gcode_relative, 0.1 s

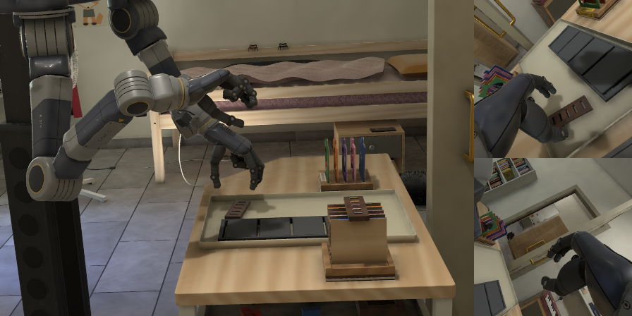R 515 -209 1111, 69 33 -64, 23 75 63, 36, tips 15 21 124, 24 72 126, 6 72 126, -10 40 66, -21 39 60. L 439 -70 914, 0 0 -100, -99 -12 0, 68, tips 15 -5 124, 24 -88 125, 6 -88 125, -10 -40 66, -21 -39 59. Base. Camera 1021 -1679 1446, -32 91 -27, 95 32 -6

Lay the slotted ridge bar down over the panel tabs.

T2 G91 G1 X1.4 Y0.6 Z-8.2 A0.0 B0.0 C-0.2 S65.3
T2 M100 (thumb) 0.0 -3.0 0.0
T2 M100 (index) 0.0 3.1 0.0
T2 M100 (middle) 0.0 2.6 0.0
